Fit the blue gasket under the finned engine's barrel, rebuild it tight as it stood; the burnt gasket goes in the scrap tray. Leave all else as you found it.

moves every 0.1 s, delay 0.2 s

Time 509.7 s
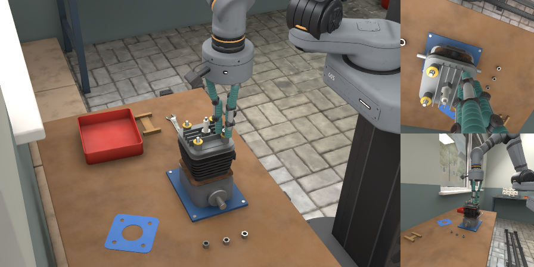C538 R510666467500600500599500488012e543561505

R500500500
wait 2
R500500500500478500500
R500500500500455500500
R500500500500447500500
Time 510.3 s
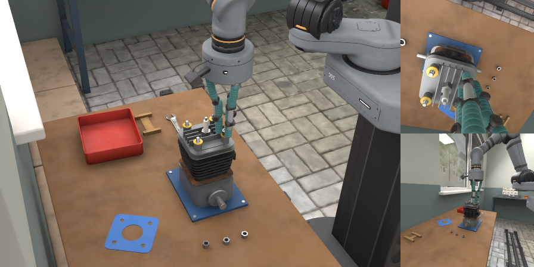C538 R510666467500600500600500492012e543561505

R500500500500447500500
R500500500500446500500
R500500500500446500500
R500500500500447500500
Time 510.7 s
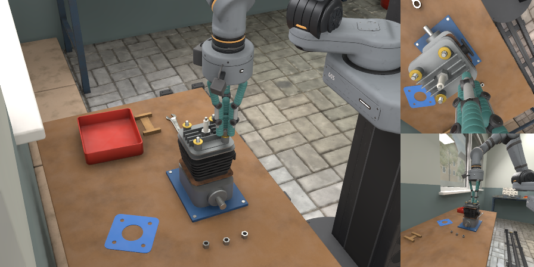C538 R510666467500600500575500566012e543561505

R500500500500447499500
R500500500500446499500
R500500500500446500500
R500500500500447500500
